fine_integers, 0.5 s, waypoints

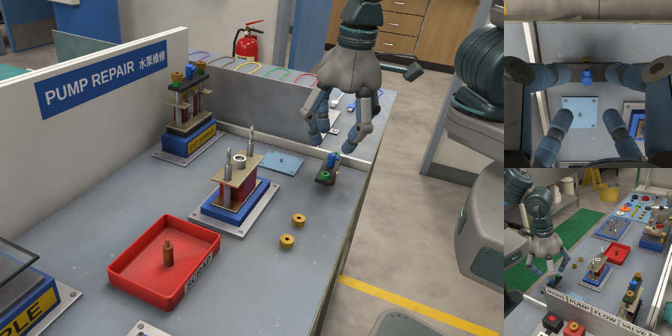R 410 104 104, 0 0 -100, 53 85 0, 57, tips 0 -38 158, 38 0 158, 0 38 157, -39 0 157. Camera 186 699 408, 47 -70 -54, -80 -60 7
41030,10387,10426,-8696,-30127,-44,5722,0,-3796,15779,3838,0,15752,0,3826,15717,-3854,0,15747

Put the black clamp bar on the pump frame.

40919,10268,3915,-8693,-30181,87,5701,0,-3793,15782,3876,0,15761,0,3882,15687,-3914,0,15719
